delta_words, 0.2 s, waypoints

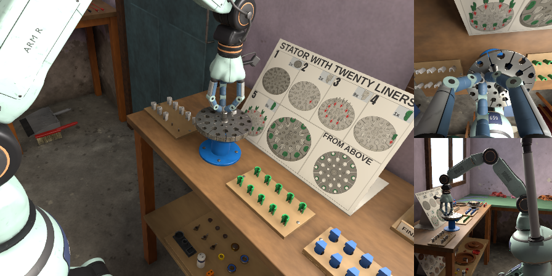R 76 442 738, 1 100 0, 6 -1 -100, 8, tips 0 -11 146, 11 6 146, -11 5 146. Base. Camera 568, 4 60 80, 100 -7 0

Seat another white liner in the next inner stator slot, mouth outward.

R away 2 tipaway 0 open 8t500495501i503503501m497503501 B500500500
